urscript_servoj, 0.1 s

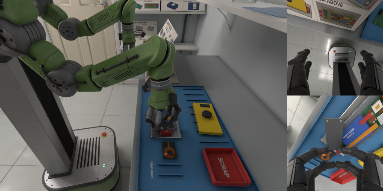R joints 17 -18 43 91 122 134 79, 437 -343 63, 12 -17 -98, 85 52 1, 28, tips 19 -23 132, 18 20 132, -18 8 127, -18 -6 127. L joints -15 -44 81 80 111 158 -144, 372 122 125, 0 0 -100, 0 -100 0, 126, tips 18 74 147, 18 -74 147, -18 -74 147, -18 74 147. Torso joints 662. Base. Camera 288 -692 465, 16 79 -59, 98 -20 0
servoj([0.3014, -0.3144, 0.7469, 1.5845, 2.1352, 2.3426, 1.3769]) # right
rq_move(199) # right
set_thumb([0.019, -0.023, 0.132]) # right
set_index([0.018, 0.020, 0.132]) # right
set_middle([-0.018, 0.008, 0.127]) # right
set_ring([-0.018, -0.006, 0.127]) # right
servoj([-0.2535, -0.7747, 1.4122, 1.3922, 1.9453, 2.7534, -2.5132]) # left
rq_move(0) # left
set_thumb([0.018, 0.074, 0.147]) # left
set_index([0.018, -0.074, 0.147]) # left
set_middle([-0.018, -0.074, 0.147]) # left
set_ring([-0.018, 0.074, 0.147]) # left
set_torso([0.662])
set_base([0.000, 0.000, 0.0000])

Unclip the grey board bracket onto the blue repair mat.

servoj([0.4029, -0.3144, 0.7144, 1.5978, 2.0842, 2.3606, 1.5370]) # right
rq_move(229) # right
set_thumb([0.019, -0.015, 0.128]) # right
set_index([0.018, 0.008, 0.126]) # right
set_middle([-0.018, 0.008, 0.126]) # right
set_ring([-0.018, -0.006, 0.126]) # right
set_base([0.000, 0.000, -0.0001])
